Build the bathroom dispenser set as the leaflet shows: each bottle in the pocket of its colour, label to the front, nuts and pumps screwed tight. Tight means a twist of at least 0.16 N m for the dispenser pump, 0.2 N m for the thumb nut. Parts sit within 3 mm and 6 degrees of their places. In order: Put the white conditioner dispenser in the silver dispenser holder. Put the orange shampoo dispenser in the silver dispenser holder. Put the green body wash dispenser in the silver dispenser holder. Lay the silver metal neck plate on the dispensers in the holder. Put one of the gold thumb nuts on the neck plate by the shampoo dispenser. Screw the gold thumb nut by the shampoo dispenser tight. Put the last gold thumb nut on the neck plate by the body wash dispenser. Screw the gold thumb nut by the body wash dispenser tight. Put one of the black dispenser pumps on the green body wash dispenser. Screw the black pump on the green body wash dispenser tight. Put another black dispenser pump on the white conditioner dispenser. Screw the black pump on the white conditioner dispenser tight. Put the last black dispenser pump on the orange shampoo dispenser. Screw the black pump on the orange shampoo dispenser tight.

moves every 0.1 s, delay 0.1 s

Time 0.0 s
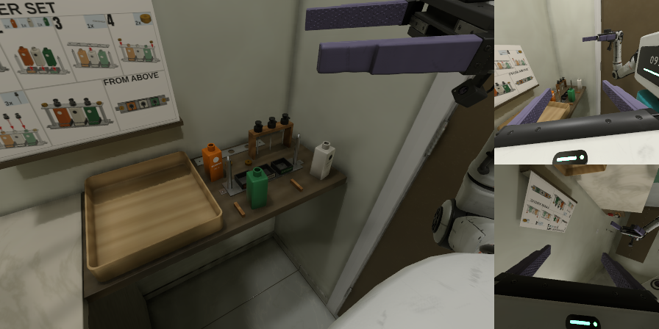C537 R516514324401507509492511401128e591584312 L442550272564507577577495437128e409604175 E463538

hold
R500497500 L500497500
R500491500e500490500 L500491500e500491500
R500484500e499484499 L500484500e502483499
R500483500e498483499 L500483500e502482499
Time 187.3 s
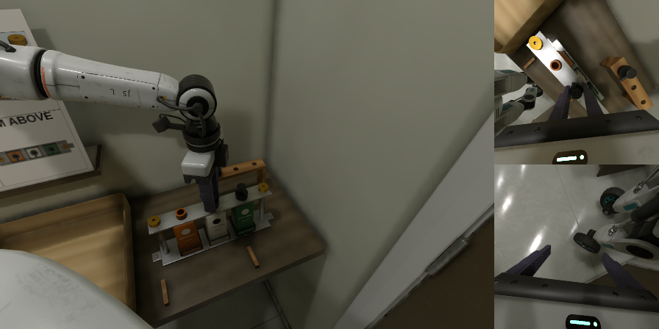C540 R539727144471594520510482598128e528596142 L477612343500600500514500599030e407526322 E532540

L500501500500522500490
L500501500500541500500
L500501500500549500500e500500500
L500501500500551500500
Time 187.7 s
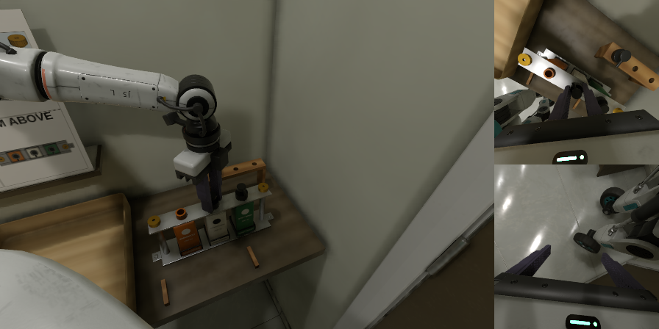C540 R539727144471594520510482598128e528596142 L477612343500600500561500579030e407527322 E532540

L500501500500552500500
L500501500500552500500
L500501500500551500500e500500500
L500501500500551500500
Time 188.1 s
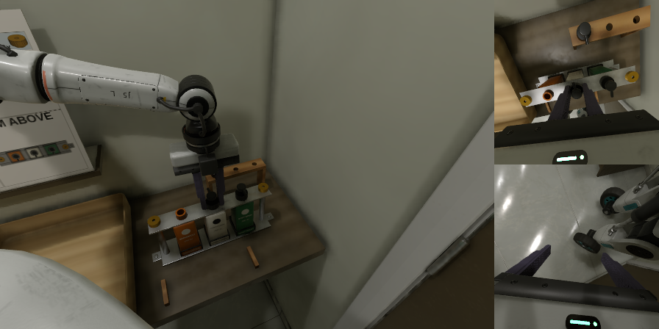C540 R539727144471594520510482598128e528596142 L477612343500600500599500513030e407527322 E532540

L500501500500551500500
L500501500500551500500
L500501500500552500500e500499500
L500501500500552500500
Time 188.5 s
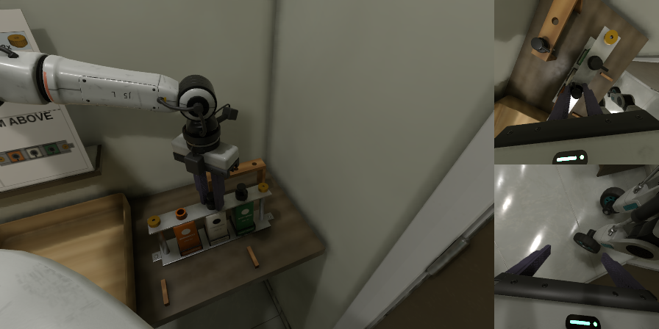C540 R539727144471594520510482598128e528596142 L477613343500600500579500438030e407528322 E532540

L500501500501551500500
L500501500500551500500
L500501500500551500500e500500500
L500501500500551500500
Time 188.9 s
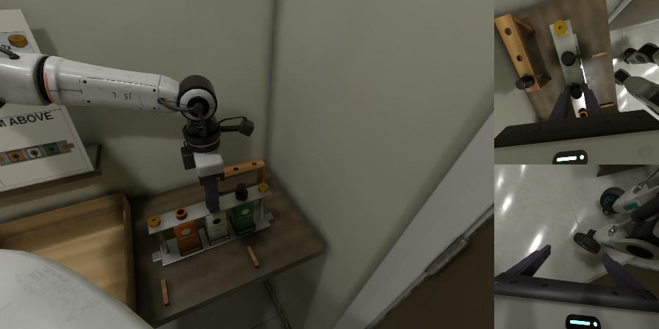C540 R539727144471594520510482598128e528596142 L477613343500600500512500401030e407529322 E532540

L500500500501552500500
L500500500500552500500
L500501500500551500500e500499500
L500501500500551500500
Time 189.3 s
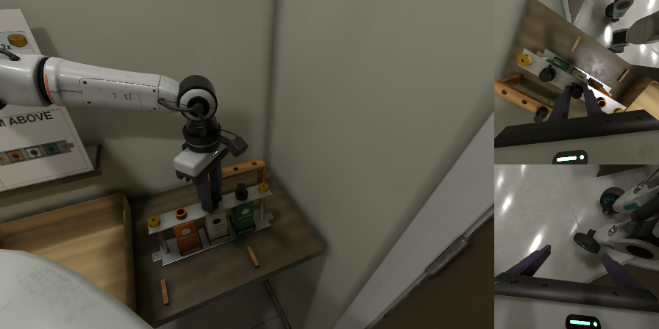C540 R539727144471594520510482598128e528596142 L477613343500600500438500421030e407529322 E532540

L500500500500551500500
L500500500500551500500
L500500500500552500500e500500500
L500500500500549500500
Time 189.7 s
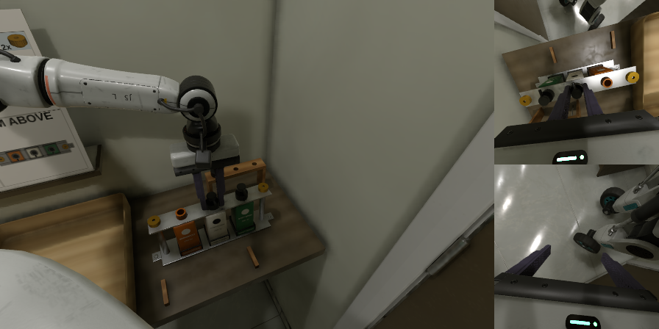C540 R539727144471594520510482598128e528596142 L477613343500600500401500487031e407530322 E532540

L500500501500531500500
hold
L500501500500503500500
hold
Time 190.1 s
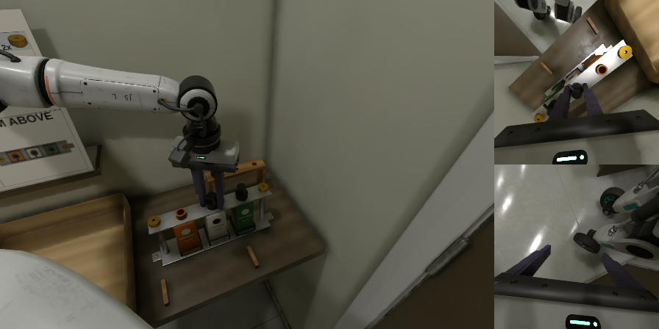C540 R539727144471594520510482598128e528596142 L477613343500600500401500514030e407530322 E532540

hold
L500501500500500500518
hold
hold
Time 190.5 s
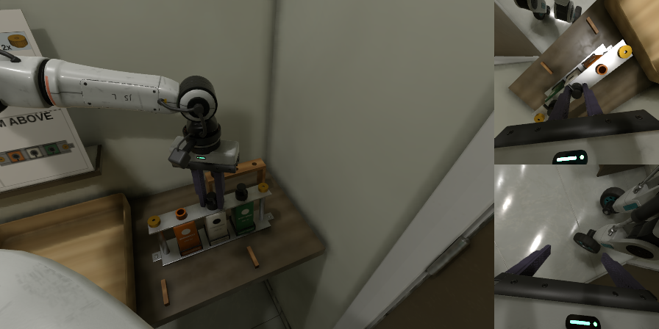C540 R539727144471594520510482598128e528596142 L477613343500600500401500514042e407530322 E532540

L500500500
L500498500
L500489500500497500500
L500479501500491500500
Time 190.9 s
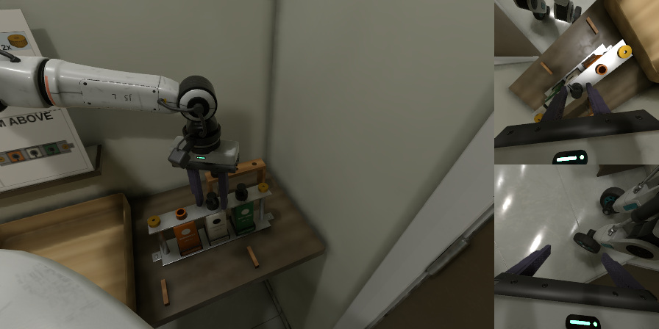C540 R539727144471594520510482598128e528596142 L477611343500600500401500513048e406530322 E532540

L500474502500475500500e498490497
L500474504500460500500e499488497
L500477507500453500500e500490498
L499481510500451500500e502491499
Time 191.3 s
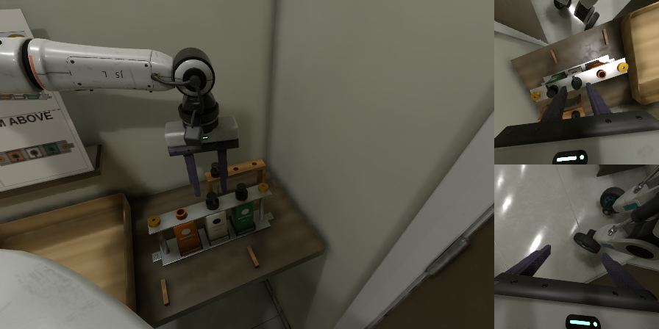C540 R539727144471594520510482598128e528596142 L477600345500600500408500460048e406525321 E532540

L499486513500450500500
L500490514499450500500
L500494516500450500500
L499497517500450500500
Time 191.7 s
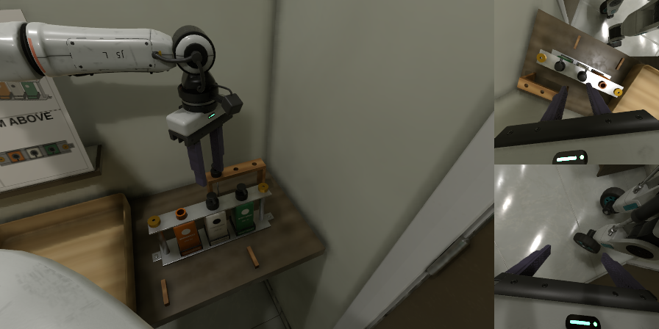C540 R539727144471594520510482598128e528596142 L477595351500600500462500408048e408523322 E532540

L499500517500450500500e506495502
L499502517500450500500e507494502
L500502517501450500500e506496502
L500504516501450500500e506497502
